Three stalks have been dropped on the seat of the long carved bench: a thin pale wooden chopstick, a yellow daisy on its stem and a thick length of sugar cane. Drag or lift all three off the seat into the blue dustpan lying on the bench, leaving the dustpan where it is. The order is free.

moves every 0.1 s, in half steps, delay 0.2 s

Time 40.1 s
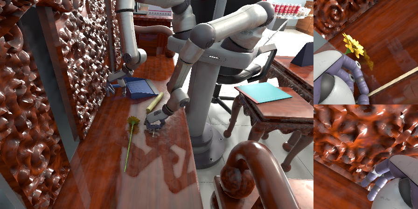C535 R450636467500600500401500512059t517506638i527599640m506564629r487569629 L503672436500600500600500503000t517459613i523444614m505466589r489471578

Rm500493490
Rm500495492r500495490
Rt500499500
Rt500509501i499495501 Li500501499
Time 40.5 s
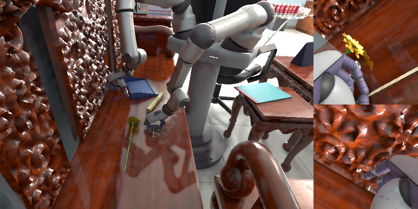C535 R450636467500600500401500512072t516488636i528614638m506539604r489532592 L503672436500600500600500503000t517459613i523444614m506466589r489471578

Rt500515501i499489501r500500499 L500500500t500499500i500500501
Rt500512501i499488500 Lt500501500i500499500
Ri499490499 L500498500t500502501i500498500
Ri499490498 L500494500t500503500i500497500
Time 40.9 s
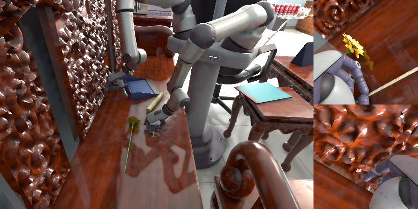C535 R450636467500600500401500512057t516498637i527606639m506536599r489530588 L503672436500600500600500503000t517459613i524444614m505466589r489471578

Rt500502498i499488488 L500484500t500506500i501491500m500499504r500499504
R508502497t500506497i499486478 L500466500t500511499i501487500m500498506r500499507
R521508490t500509491i499488479 L501444498t500509499i501488500m500498507r500499507
R540514482500502500500t500511483i499490487 L508428488t500505500m500498505r500499505
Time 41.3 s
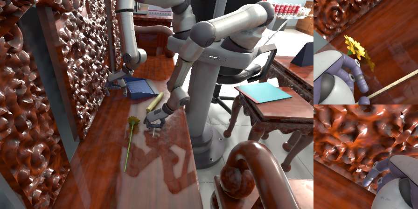C535 R450636467500600500401500512043t517504637i526590631m506536599r489531588 L503670436500600500600500503000t517464613i524437614m506466591r489471580

R561520473t500512482i499490496 L522420475i500497500m500499503r500499503
R578526466500504500500t500512486i499494499 L538424457m500499502r500499502
R587530461500506500500t500510492i499495500 L553442440
R588532460500506500500t500510496i499495500 L561458428m500500501r500500501
